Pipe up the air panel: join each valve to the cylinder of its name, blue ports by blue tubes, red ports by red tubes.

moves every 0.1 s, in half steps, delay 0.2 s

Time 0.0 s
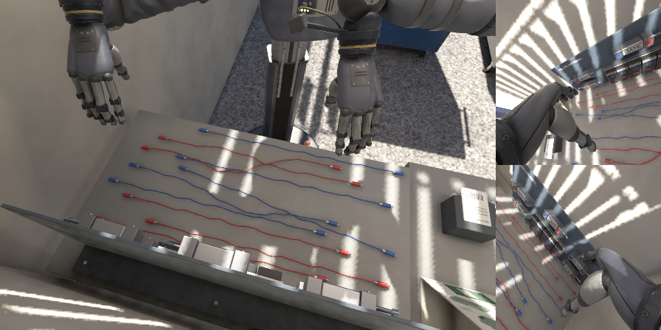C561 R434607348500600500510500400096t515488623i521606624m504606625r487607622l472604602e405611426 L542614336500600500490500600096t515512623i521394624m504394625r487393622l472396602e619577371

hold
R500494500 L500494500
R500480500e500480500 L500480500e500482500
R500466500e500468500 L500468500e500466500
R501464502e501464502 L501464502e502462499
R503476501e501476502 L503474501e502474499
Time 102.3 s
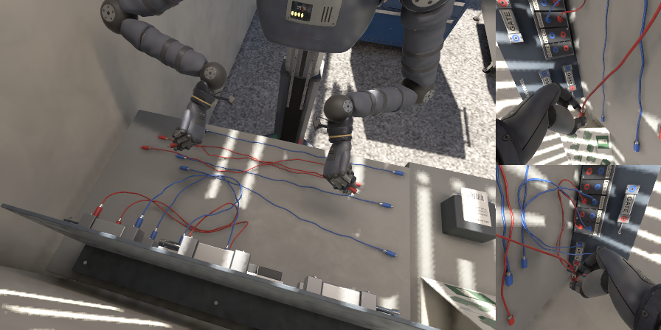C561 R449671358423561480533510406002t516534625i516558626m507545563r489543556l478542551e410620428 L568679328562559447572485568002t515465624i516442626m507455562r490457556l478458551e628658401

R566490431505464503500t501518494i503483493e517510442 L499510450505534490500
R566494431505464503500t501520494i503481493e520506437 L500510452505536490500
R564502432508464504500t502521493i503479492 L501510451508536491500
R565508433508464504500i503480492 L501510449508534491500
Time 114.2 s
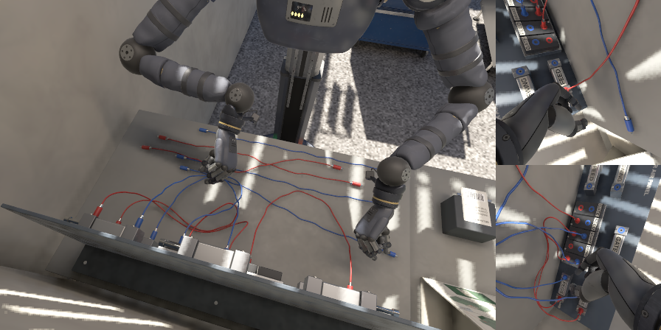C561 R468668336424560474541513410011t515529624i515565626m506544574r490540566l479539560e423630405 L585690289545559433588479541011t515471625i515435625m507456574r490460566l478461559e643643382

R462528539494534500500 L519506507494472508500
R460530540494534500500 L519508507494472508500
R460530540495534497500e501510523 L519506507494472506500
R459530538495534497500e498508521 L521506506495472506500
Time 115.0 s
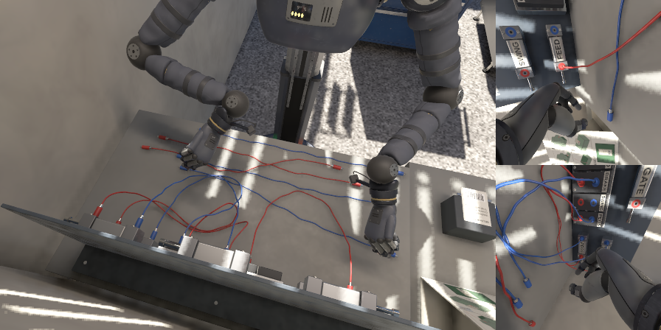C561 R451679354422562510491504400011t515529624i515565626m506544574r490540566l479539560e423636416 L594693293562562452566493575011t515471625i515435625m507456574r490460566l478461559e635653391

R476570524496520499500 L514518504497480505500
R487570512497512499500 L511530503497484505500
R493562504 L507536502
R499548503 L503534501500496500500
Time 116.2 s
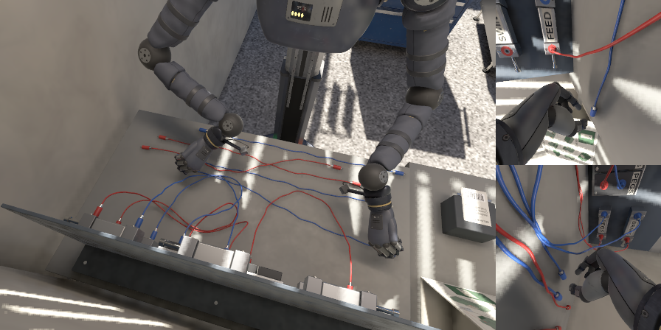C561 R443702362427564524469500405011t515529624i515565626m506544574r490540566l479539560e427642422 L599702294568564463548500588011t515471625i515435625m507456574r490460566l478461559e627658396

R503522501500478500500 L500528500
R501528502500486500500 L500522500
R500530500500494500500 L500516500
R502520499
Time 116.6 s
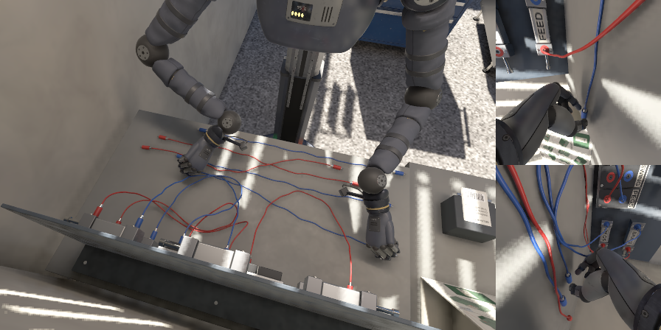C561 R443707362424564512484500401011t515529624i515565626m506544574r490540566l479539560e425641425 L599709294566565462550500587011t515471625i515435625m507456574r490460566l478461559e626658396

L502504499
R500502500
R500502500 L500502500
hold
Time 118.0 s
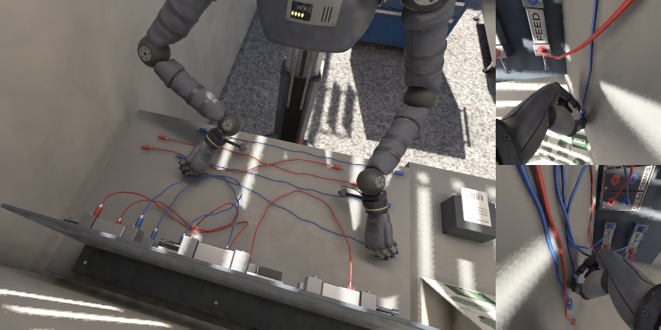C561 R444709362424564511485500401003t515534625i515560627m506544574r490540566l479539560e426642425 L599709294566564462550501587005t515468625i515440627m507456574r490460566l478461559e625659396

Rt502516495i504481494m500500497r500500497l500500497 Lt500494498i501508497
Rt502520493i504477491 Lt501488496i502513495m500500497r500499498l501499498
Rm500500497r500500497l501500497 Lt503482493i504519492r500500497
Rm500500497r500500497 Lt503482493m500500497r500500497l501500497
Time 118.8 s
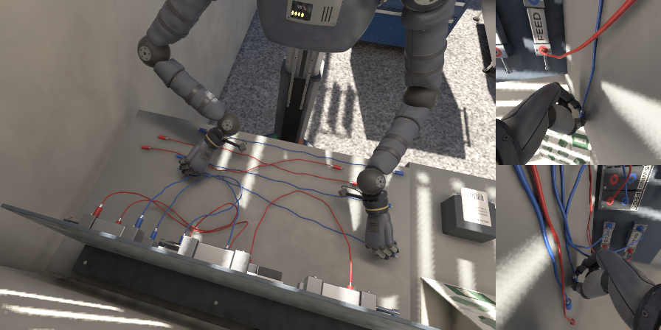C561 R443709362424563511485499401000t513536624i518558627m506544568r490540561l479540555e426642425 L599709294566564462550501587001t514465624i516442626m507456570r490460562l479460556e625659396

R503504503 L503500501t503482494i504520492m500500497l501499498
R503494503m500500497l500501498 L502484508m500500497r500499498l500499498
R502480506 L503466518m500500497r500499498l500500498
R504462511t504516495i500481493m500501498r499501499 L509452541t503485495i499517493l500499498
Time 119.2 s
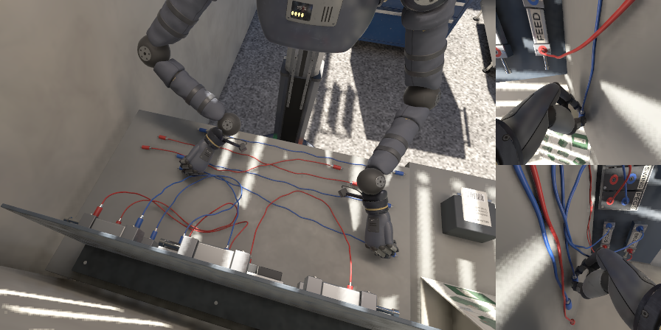C561 R444709362424564511485500401000t512536624i519558627m506544565r491541557l479540553e426642425 L599708295566565462550500587001t514465624i520443626m507456566r490460558l479459553e626658397

R507452523t504511497i499486495l500501499 L515450569t505490497i497512495m500499498r500499499
R513452540t504509498i500488496r499501499e481482514 L521458588t506491498i497511496l500499499e553478561
R516456552r500502499e483484518 L522468596t506489497i500513496r499499499e553472567
R520468559t503511497i502487496m500500501e489490524 L522480598t504486496i502514495r499499499e546470574
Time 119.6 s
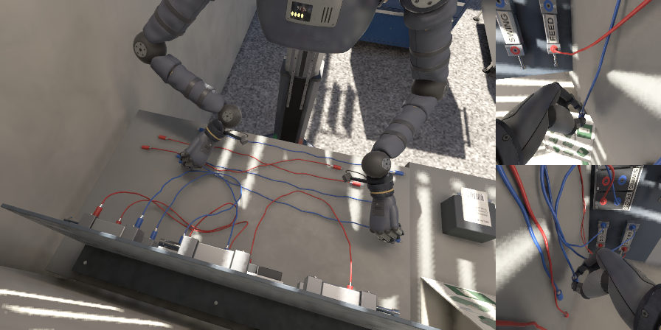C561 R445699367424564512485500401002t513535625i516558627m506545563r490542556l478541551e423638427 L602698308566565462550500587003t515466625i517443626m507455563r490458557l478458551e635655407

R522476562500500500500t502513496i501485495r500501500e494496527 L523488600t502484495i503515495r499498499e541466577
R525468553t502515495i502484494e497500518 L523488600t501482494i503517494e539462576
R528452535t501511497i501488496m500500499 L518480597499500498500t501481493i503518492r500499500e535460571
R527442506t501513496i502487495 L500456573i502519492e522470550
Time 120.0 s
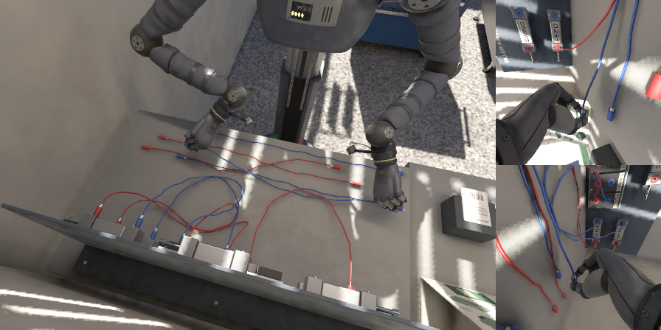C561 R449694378424564511485500401002t514534625i516557627m507545563r490543556l478541551e421637432 L606695327566565462550500587003t518466625i517443626m507455563r490457556l478458551e643650419

R527438485t502515495i502486495e515516495 L480430544e507486523
R523436474t502513496i502487496e533538519 L464416513
R523442474502498499500t502512496i502488496e547550538 L458420492502500499500
R527466464503486501500e544544528 L455454476501512497500
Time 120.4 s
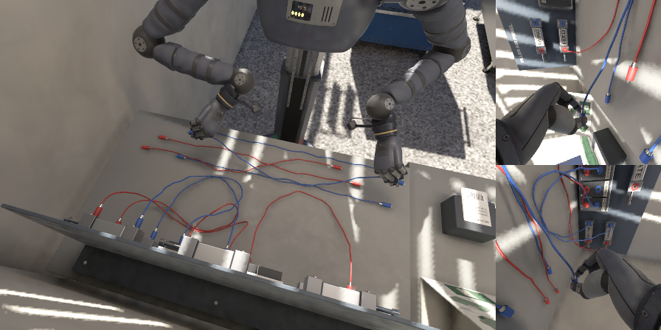C561 R456679378424565511485500401002t514534625i516557626m507545562r490543556l478541551e424641433 L604681340566564461550501587002t517466624i516443626m507455563r490457556l478458551e647644429

R531492452503472503500t501514496i502486495e533530511 L452490469503524495500t501484495i503516494
R536502442503466503500t502516495i503485494e516516491 L453510462504530492500t500490497i502511497
R538504440503464501500t502518495i503483494 L452512461504532492500t500491497i502509497
R536504441503464501500t502516495i503485495 L452512461505532494500t500489497i502511496
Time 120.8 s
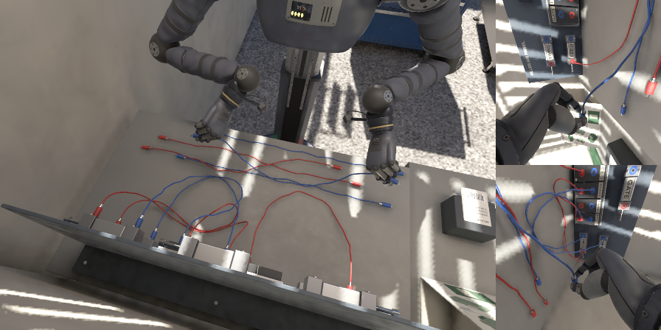C561 R462675368423563500502502400003t514533625i516557626m507545562r490543556l478541551e432648436 L593676334562563453562497578003t517466625i516443626m507455563r490457556l478458551e645648420

R535504443502464499500t502518494i502484494 L450512461505532494500t501487496i502513495
R536504442502464499500t502519494i502481493 L451510463505532494500t501485496i502515495
R536504442504464499500t503520493i503479492 L451510463505532494500t502483494i502516494
R536504442504464501500 L452510461505532494500t502482494i503518493
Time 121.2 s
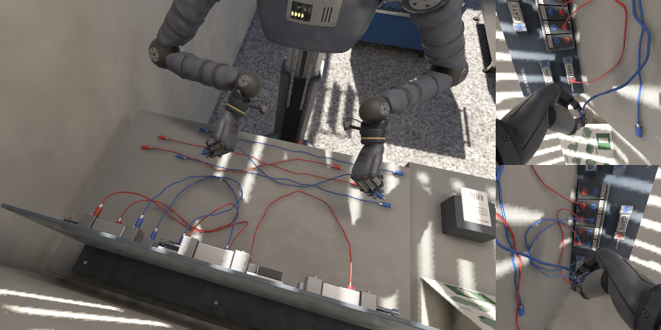C561 R469675356424563483525504403002t513534625i516557626m507545562r490543556l478541551e432648431 L584678326554562443577492564003t516467625i516443626m507455563r490457556l478458551e644649412

R536502442503464501500 L454512460505532494500t502481493
R534502441502464499500 L452512461505532494500i503519493
R534502441504464499500 L451510463505532494500
R535504443504464501500 L453508462505532494500
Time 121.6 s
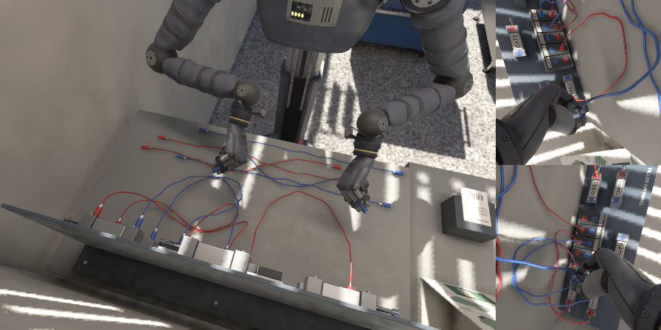C561 R478676343430563465550507414002t513534625i516557627m507545562r490543556l478541551e431646423 L573681318543561433589485544002t516466624i516443626m507455563r490457556l478458551e643649400

R535504443504464501500e491478459 L454510460505534494500
R534502441504464499500e491476457 L454510460503532495500
R533502439504464499500e494476456 L452510461503532495500
R534502441504464499500e496476455 L450510461505532494500
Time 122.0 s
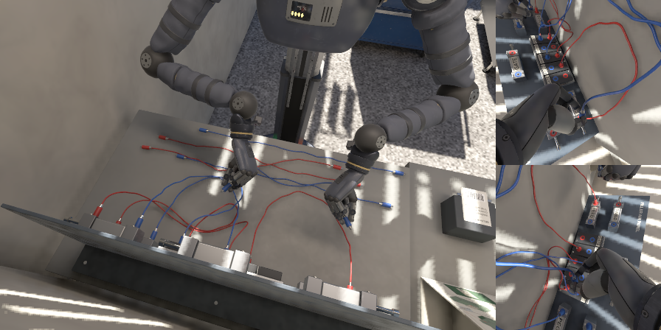C561 R487677328443564449573511433002t513534625i516557627m507545562r490543556l478541551e430641413 L560683308527561426596479518002t516466624i516443626m507455563r490457556l478458551e640647384

R534502441502464499500e500472454 L452508461505532494500
R534504441503464501500 L454510460505532494500
R533504439504464501500 L453512458505532494500
R533506437504464501500 L452514454505530494500
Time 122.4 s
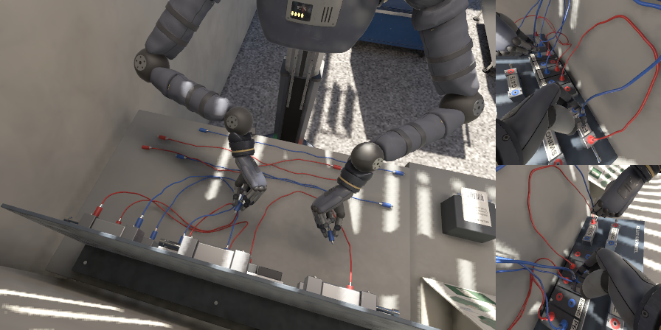C561 R494678316456565438587512452002t513534625i516557627m507545562r490543556l478541551e430637405 L551685300514562423597475497002t516466624i516443626m507455563r490457556l478458551e637644374

R527508433504468499500 L454516447505528494500
R516514430504476499500 L464520444503520497500
R504520432502484499500 L472522446502512499500
R497522444500492500500 L482522455502506499500
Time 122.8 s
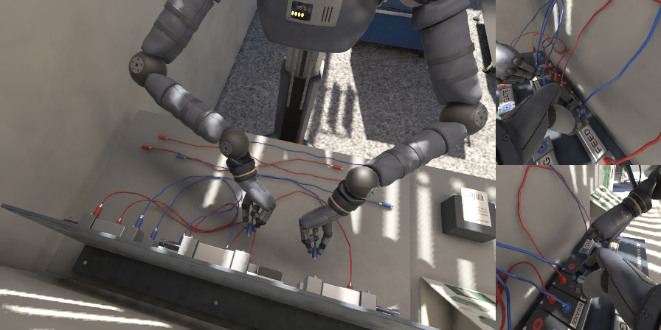C561 R501680299473567431596514476002t513534625i516557627m507545562r490543556l478541551e433628389 L539689288500564423592471475002t516466624i516443626m507455563r490457556l478458551e627637358

R493518458500496500500 L489516466
R495510478t503518494i503482493 L495508483t501485495i503517493
Rt503512496i502488495r500500499 Lt500490497i502512496
Rt502511497i501489496 L501500502t500492498i502510497
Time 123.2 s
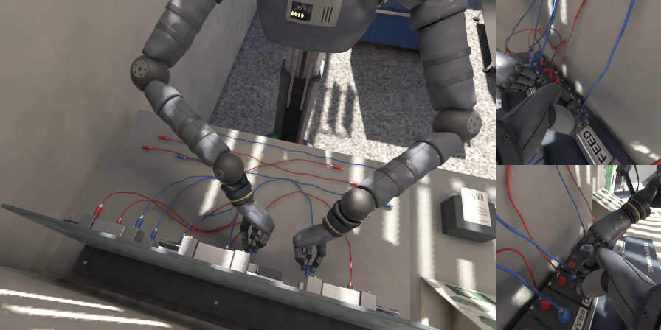C561 R500684290476567430597514480002t513534625i516557627m507545562r490543556l478541551e436625384 L537693280498565424591471472002t516466624i516443626m507455563r490457556l478458551e621636354

Rm500500501r499500500
Rr500500501 Lt501490497m500500501
hold
hold
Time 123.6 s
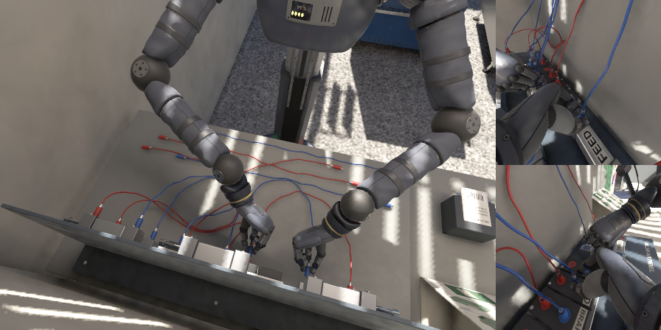C561 R500684290476567430597514480003t513534625i516557626m507545563r490543556l478541551e437625383 L536693280498565424591471472003t515467625i516443626m507455563r490457556l478458551e621636353

R500498494496506501500t502516495i502485495 L497496497t501486496i502514495r500501501l500501501
R501496489492512502500t503518494i503483494 L494494494500502500500t501484495i502516494
R500498487492510502500r500500499 L495494491t502484495m500500499r500500499
R498498488 L498498488r500499499l500499499
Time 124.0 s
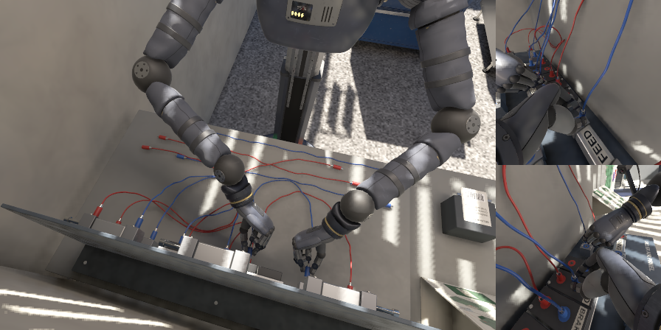C561 R500683289473566429596514477002t513534625i516557626m507545563r490543557l478541551e437626383 L536693279498565424591471472003t515466625i516443626m507455564r490457557l478459551e621636353

R494500489500498500500 L496500489
R494500489 L497500490500502500500
R493500492500498500500 L498500492
R494500494t502520493i503479492m500500499 L500500492498500501500t502481493i503519492
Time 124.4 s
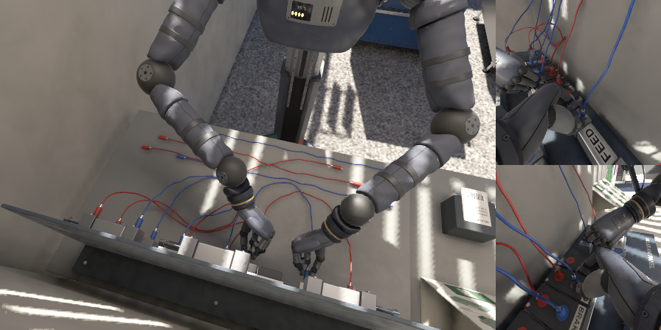C561 R499683286472564429596514475002t514534625i516557626m507545563r490543556l478541551e439628383 L535692277497565424591471471002t515466625i516443626m507455563r490457556l478458551e619635352

R493500492500498500500t502523491i504476490 L499500490498498501500t502478492i504522491
R492502488t503526490i505473488 L498500488t503475490i505524489
R489502487500498500500t503529488i505471486 L498500486498498501500t503472489i505527487
R489502485t504532486i506468484 L498500482t503470487i506530485
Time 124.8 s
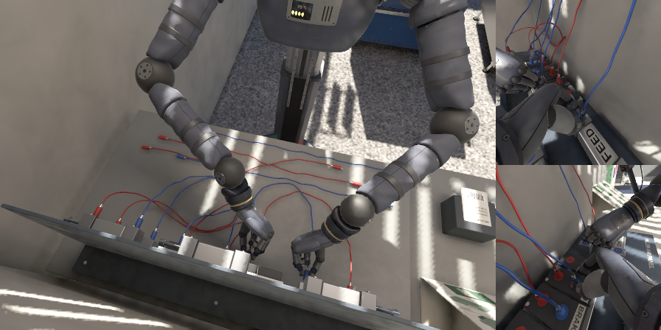C561 R499683286473564428596514476002t514534625i516557626m507545562r490543556l478541551e439626382 L535692277497565424591471471002t516466624i516444626m507455563r490457556l478458551e618635351

R486502481t504533485i506467483 L498502480t503469486i506531484
R487502479498498501500 L497502478
hold
hold
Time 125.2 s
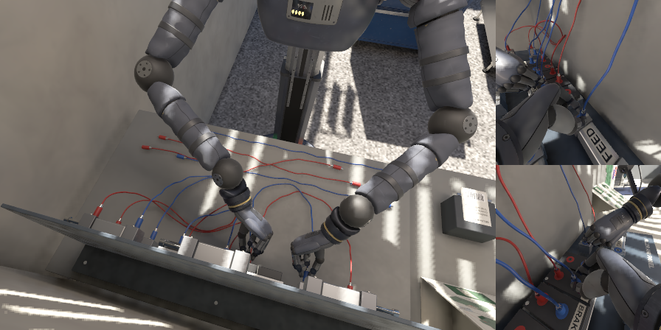C561 R499683286474564428596514478001t514535625i516556626m507545562r490543556l478541551e439625382 L535692276497565424591471472001t516465624i516444626m507455563r490457556l478458551e617635351

hold
R488504483501502502500
hold
hold
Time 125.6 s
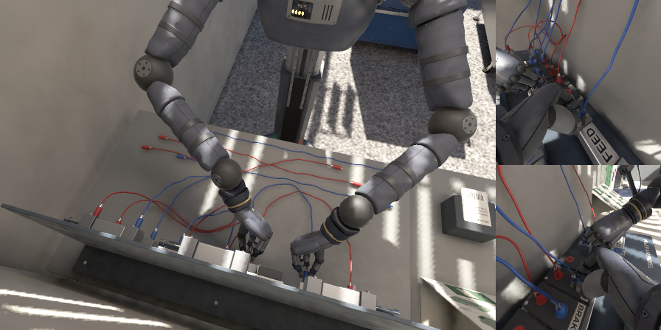C561 R498683286475564428597514479001t514535625i517557626m507545562r490543556l478541551e439625381 L535692276497565424591471472001t517465624i517444626m507455563r490457556l478458551e617635351

R494502494500500500500t503525490i504474488 L500500492t501477491i504525489
R499500503t501509498i501491497 L501500502t500492498i501509497
R501502502t500499500i500501500 L501502502t500501500i500499500
Rt501498500i500502500 L501500502t501502500i500498500
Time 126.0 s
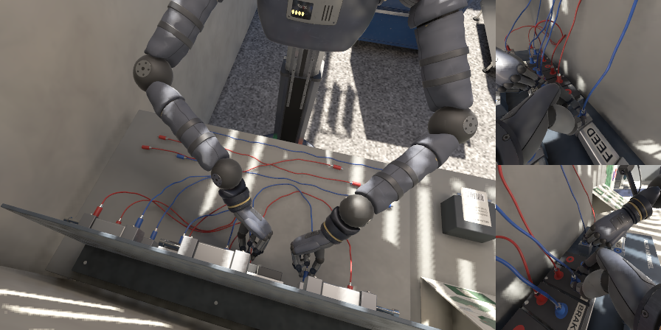C561 R499683286475564428597514479002t513534625i517557627m507545562r490543556l478541551e438625382 L535692276497564423591471472002t516466625i516443626m507455563r490457556l478458551e618635351

Rt501497500i500503500 Lt501503500i500497500
R501500502t501496500i500503500 L501500502t500503500i500497500
R502502508500502500500t501494500i499508499m500499505r500500503l500500503 L502504506498498501500t499505500i499493499m500501505r500502503l501502502
R504506513500504500500t501497500i499506499m500499504r500499504l500499503 L504508513496498501500t499502500i499495499m500501504r500501503l501503504
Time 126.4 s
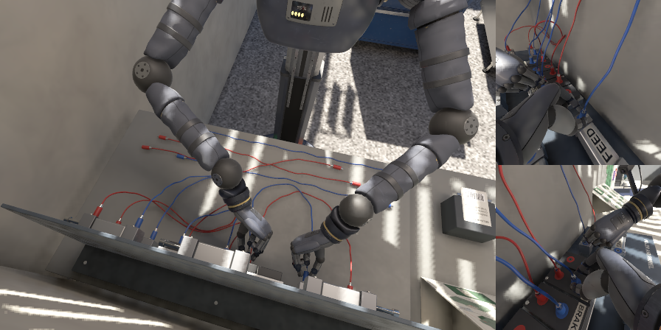C561 R498683286474564428597514478007t514531625i517561627m507545562r490543556l478541551e438625382 L535692277497564423592471472007t517469625i516440626m507455563r490457556l478458551e618635352

R508508518500504500500i499503499m500499508r500498507l501498506 L506508519496496501500m499501507r500502506l501501504
R507504517498504501500t500501500m500500505 L508506520494496500500m499500504r500501504l500501503
R506502511i499499500m500501504r500500503l500500503 L506506513t499500500m500499504
Rm500500502r500500502l500500502 Lm500500502r500500502l500500502
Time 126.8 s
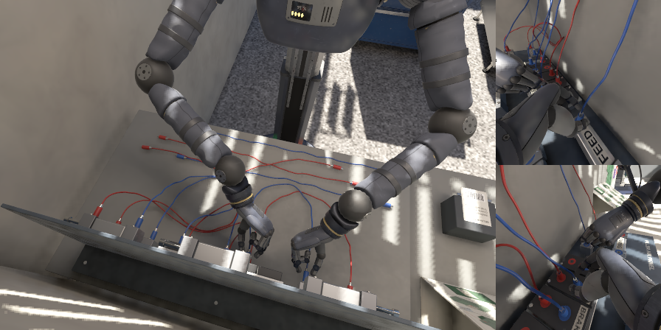C561 R500684289472564428596514476012t515528625i516566626m507543570r490541563l479539557e438629385 L536694280499562421592470476011t516471625i515434625m506456570r490459561l478460555e621638355

R500502500m499500502r500500502l500500502 L499500498m500500502r500500502l501500502
Rm499500502 Li500501500m500500502r500500502
Rm500500502r500499501 Lm500500502r500500502l500500502
Rr500499501 Lm500500502r500500502l500500502
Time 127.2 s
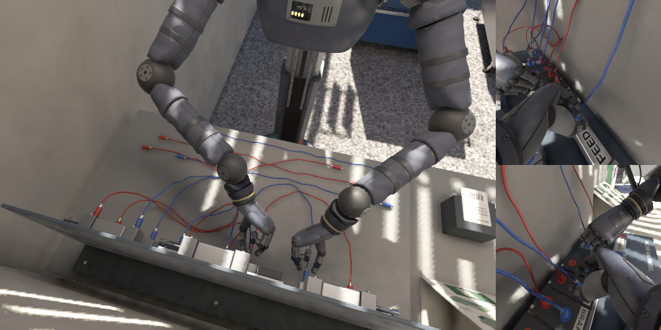C561 R500685290472564428596514475011t515528625i515565626m506544572r490541565l478539559e438630386 L536694280499561421592470476011t515472625i515434625m506456572r490459563l478461557e621638356

hold
hold
R496498499t501506500i501494500 L500498500t500495500i500504500
R492494500501500502500t501507500 L500496500503498501500t500494500i500505500
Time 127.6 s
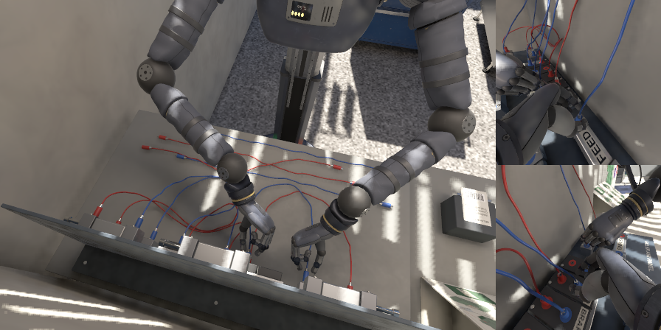C561 R500685290472564428596514475011t515528625i515565626m507544574r490540566l478539559e438630386 L536694281499561421592470476011t515472625i516435625m506456574r490459566l478461559e621638356

Rt500507500i501493500 Lt500494500i500505500
Rt500506500i501494500 L500498500t500494500i501506500
Rt500506500i501494500 Lt500495500i501505500
Rt500503499i500497499 Lt500495500i501506500
